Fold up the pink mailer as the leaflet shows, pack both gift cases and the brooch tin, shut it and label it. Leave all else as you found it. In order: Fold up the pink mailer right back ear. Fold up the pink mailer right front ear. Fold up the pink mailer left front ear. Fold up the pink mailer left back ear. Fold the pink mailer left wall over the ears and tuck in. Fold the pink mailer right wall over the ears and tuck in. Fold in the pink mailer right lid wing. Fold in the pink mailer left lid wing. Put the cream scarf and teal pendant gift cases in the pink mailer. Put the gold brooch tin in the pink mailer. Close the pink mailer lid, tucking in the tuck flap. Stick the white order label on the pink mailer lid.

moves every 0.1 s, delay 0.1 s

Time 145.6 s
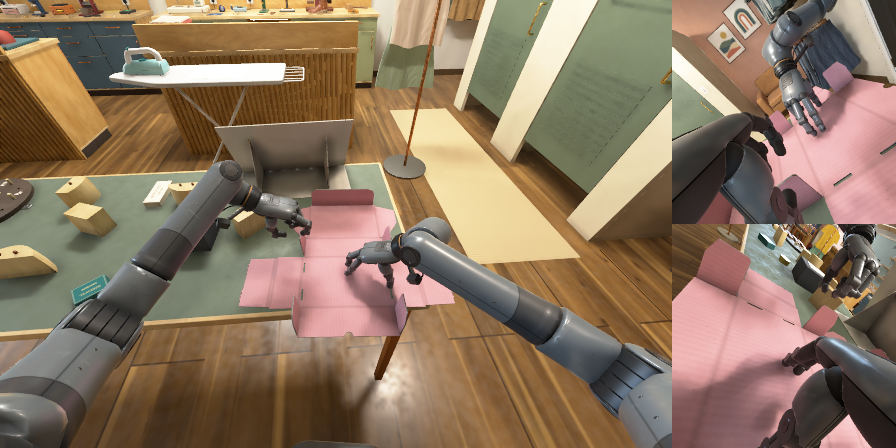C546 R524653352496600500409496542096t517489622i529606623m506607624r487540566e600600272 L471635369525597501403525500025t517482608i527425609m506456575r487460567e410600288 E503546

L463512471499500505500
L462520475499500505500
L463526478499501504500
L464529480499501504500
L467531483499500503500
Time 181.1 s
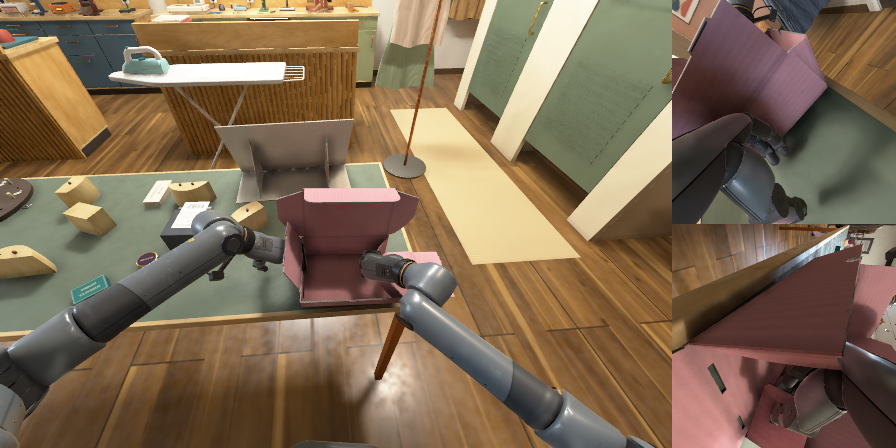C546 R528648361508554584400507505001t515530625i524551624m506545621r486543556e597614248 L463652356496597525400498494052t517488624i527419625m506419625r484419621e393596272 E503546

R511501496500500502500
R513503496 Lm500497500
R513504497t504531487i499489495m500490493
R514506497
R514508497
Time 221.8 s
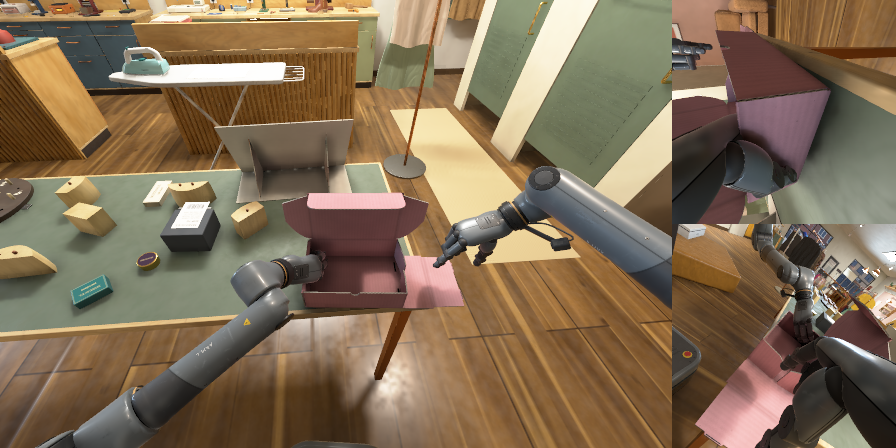C546 R573629346486599500401486498065t517492623i529602625m506544582r487540566e620575264 L483650358489563577401490494004t521454623i525433623m506433623r486434620e410618253 E503546

Rm500500495
hold
R502504499500500503500t500505501i499491501
R506512496500501507500t500511502i498485501
R509517493500502510500t500510501i499486498
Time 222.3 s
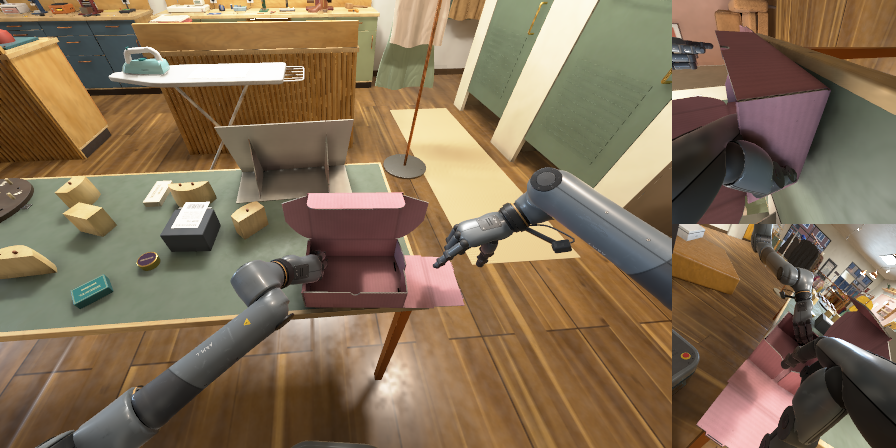C546 R574631345481598500402481499060t517493623i528595625m506544575r487540566e620577263 L483650358489563577401490494004t521453623i525433623m506433623r486434620e410618253 E503546

R509519493500502512500t500511499i499489491 Lt501476488i499510497r500503499
R509519493500501512500t500511494i499488485e498511494
R509519493500501512500t500513487i499489487
R509518493499501511500t500511486i500497493
R508518493499501511500t500508491i500501500
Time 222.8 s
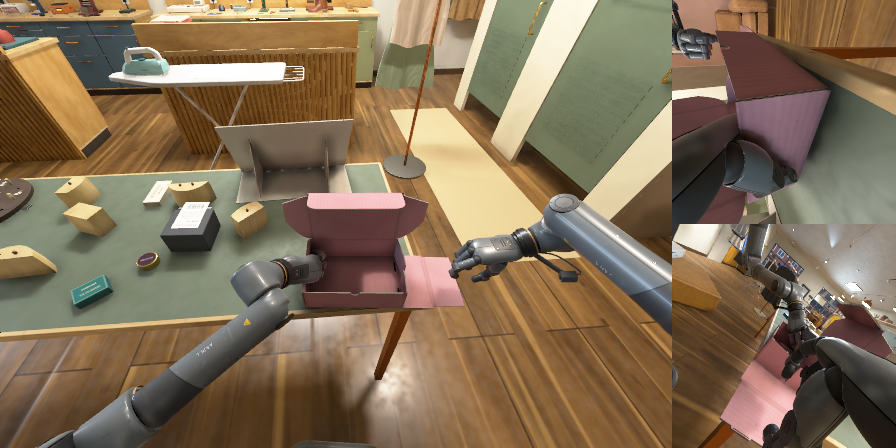C546 R579641340460592501408460501031t517513612i527576609m506544575r487540566e618584259 L483650358489563577401490494004t521454623i525433623m506433623r486434620e410618253 E503546

R507520494500501510500t500503501i499495499m500500499
R505522496500501507500t500499499i500497499m500500499
R502523499500501505500t500501498
R499525500500500503500t501508496i500496499m500500498r500500498
R495523501t500502498i500501500m500500501r500500501
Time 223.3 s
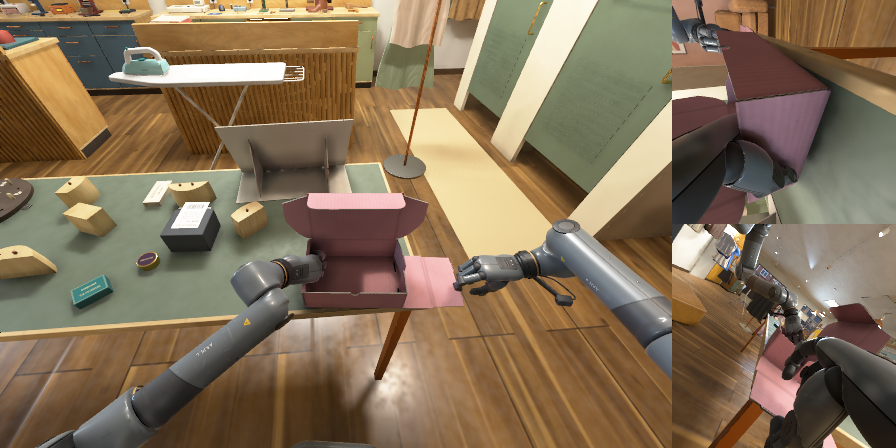C546 R581653338448585502415448503024t517518608i526573608m506544574r487540566e613592261 L483650358489562577401490494004t521454623i525433623m506433623r486434620e410618253 E503546

R492519501500500501500m500500501r500500501
R488514501
R483507501e498502500
R480501501e501500498
R480499501
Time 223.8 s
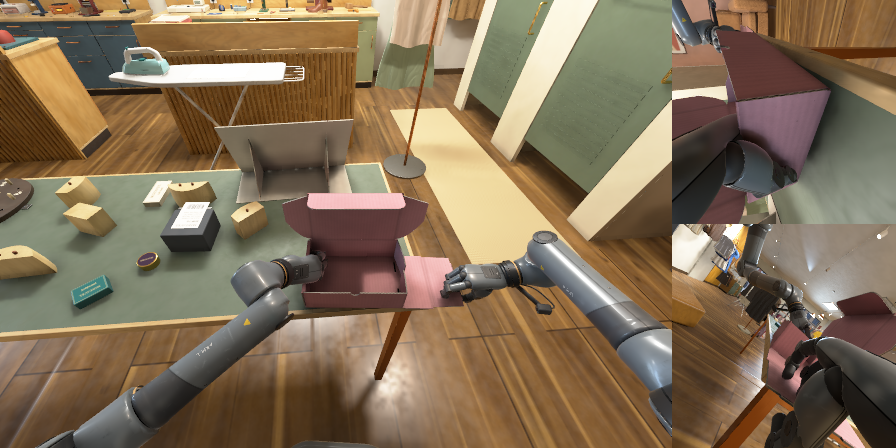C546 R573659339447585502415447502025t517518607i527575608m506544575r487540567e610595262 L483650358489563577401490494004t521454623i525433623m506433623r486434620e410618253 E503546

R484497501499500497500
R492492501500500493500
R497489500500500490500
R497489500500500489500
R494483501500500490500t500500501
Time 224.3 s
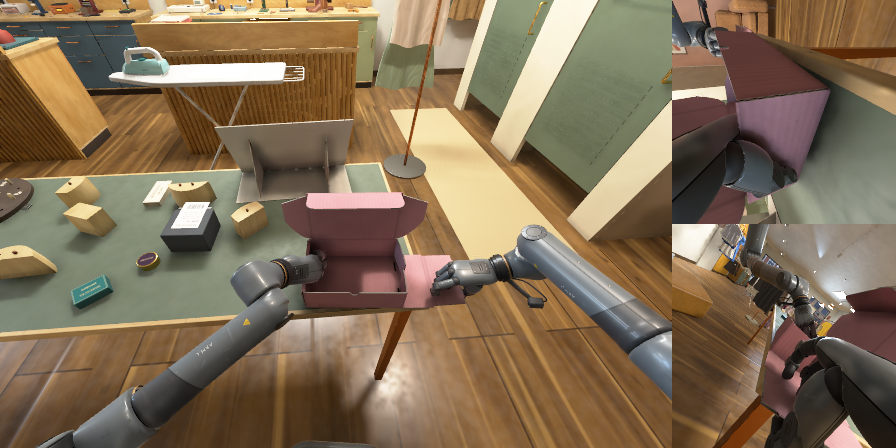C546 R569655339459591502409459503026t517517607i527575608m506544575r487540567e614591259 L483650358489563577401490494004t521454623i525433623m506433623r486434620e410618253 E503546

R489472501499500492500
R483465501500500493500e512478498
R477465502500500491500
R472470502500500489500
R467474502500500488500t500501499
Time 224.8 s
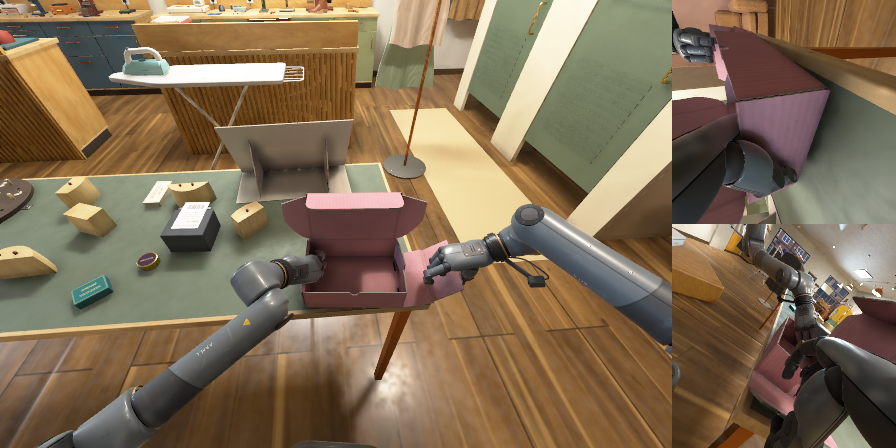C546 R560638339476597501403476503026t517517608i527575608m506544575r487540567e620580259 L483650358489563577401490494004t521454623i525433623m506433623r486434620e410618253 E503546

R465477502500500490500
R464481502499500494500t500502499
R463485502500500497500
R462489502500500499500
R461494501t500501500e490504517
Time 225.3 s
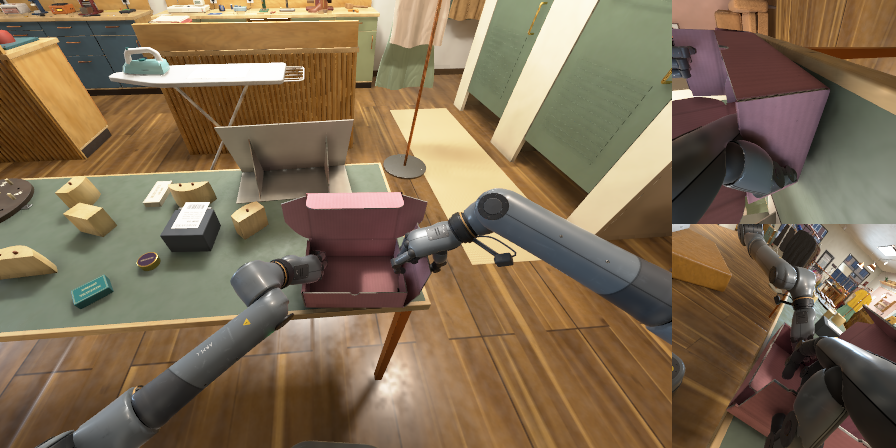C546 R541629340487599500401487503025t517518607i527575608m506544575r487540567e617579267 L483650358489563577401490494004t521454623i525433623m506433623r486434620e410618253 E503546

R460500501
R479495501
R509483500
R533475500501500504500t499507497m500498499
R546477500500500507500t499505498
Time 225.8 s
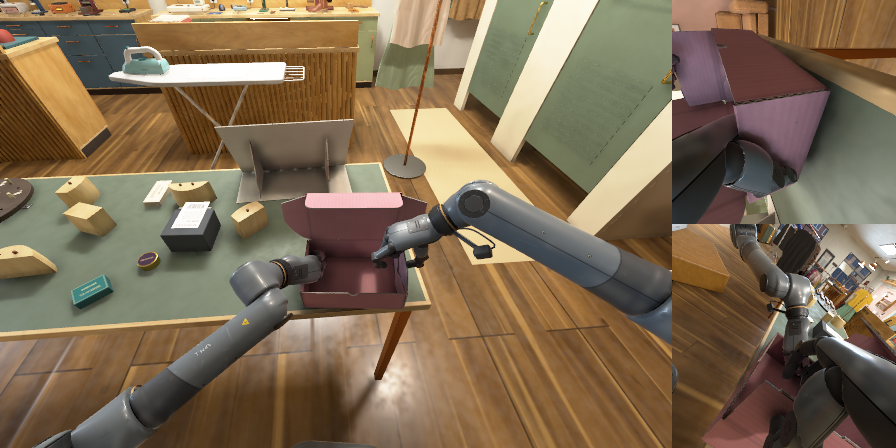C546 R536623339487599501401487503026t518517608i527575608m506544575r487541567e616578270 L483650358489563577401490494004t521454623i525433623m506433623r486434620e410618252 E503546

R548482500500500512500
R548487500500500516500
R547494500500500517500t500499500
R546500500499499518500t500497501e503506485
R546505500499499518500
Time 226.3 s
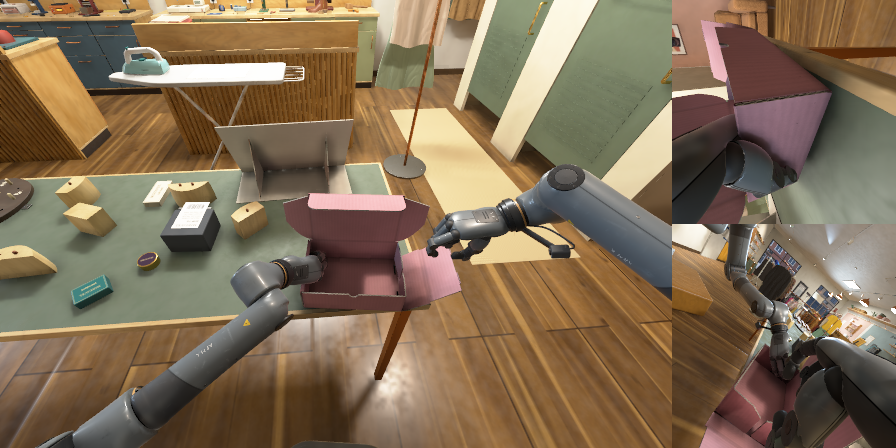C546 R563615339458591502409458503024t517519607i527575608m506543575r487541567e623575255 L483650358489562578401490494004t521454623i525433623m506433623r486434620e410618253 E503546

R546508501500500518500
R534508500500500514500
R515504500500500507500
hold
hold
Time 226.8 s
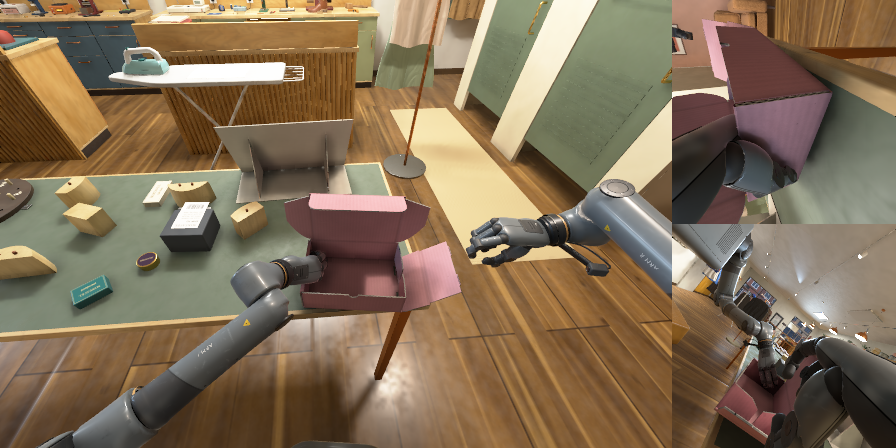C546 R576617338441581503420441502025t517518608i527575608m506543575r487541567e621580254 L483650358489562578401490494004t521454623i525433623m506433623r486433620e410618252 E503546

R499501501
Rt500500501i500501503m500500501
Rt500496507i500507510m500501512r500499505
Rt500485514i501518515m500511532r500501524
Rt500475513i502524511m500540545r499527549
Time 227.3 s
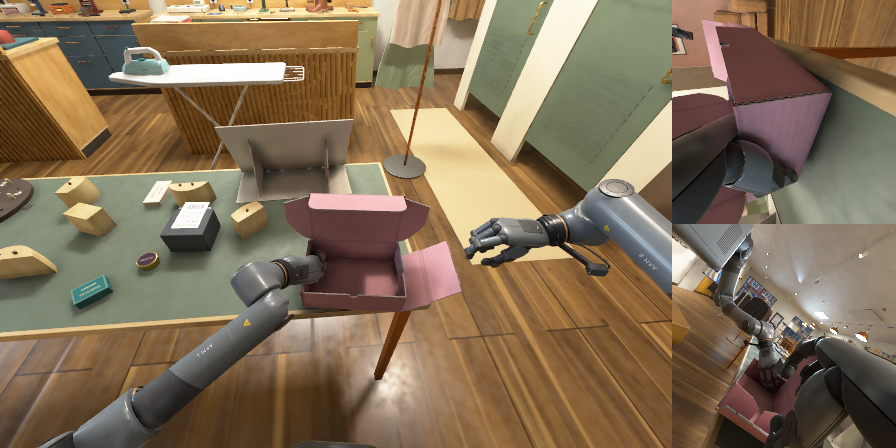C546 R576617338441581503419441502036t517512616i527585620m506545590r487539576e621580254 L483650358489562578401490494004t521454623i525433623m506433623r486433620e410618252 E503546

Rt500476506i502518504m500559534r496554547
Rm500550515r495562525
Ri500504500m500525502
Rt500497499i500503499m500509499r498517498
Rr499506499
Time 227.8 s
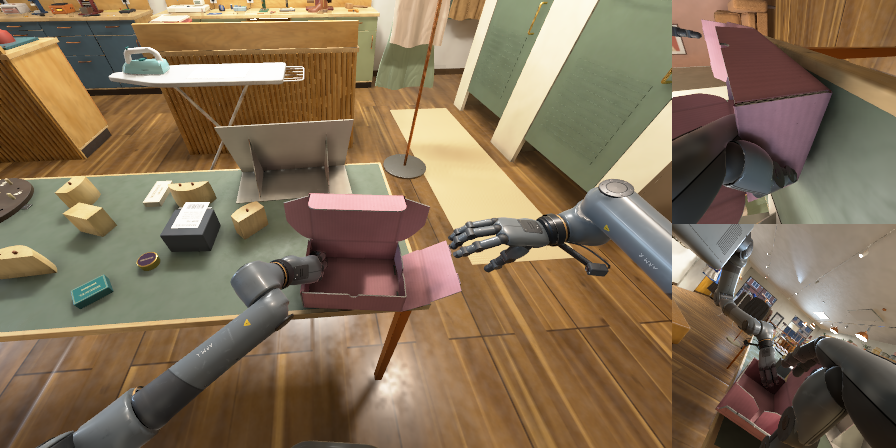C546 R576617338441581503419441502096t517488622i529605624m506605625r482604622e621580254 L483650358489562578401490494004t521454623i525433623m506433623r486433620e410618252 E503546

Rm500502500
R503503503501501500500t500512502i499490501m500494500r500494500
R509508507503503501500t500518502i498484501m500488500r501488500
R513512511504504503500t500517501i499485501m500488500r501489500
R514514512505505503500t500512500i499487500m500488500r501489500
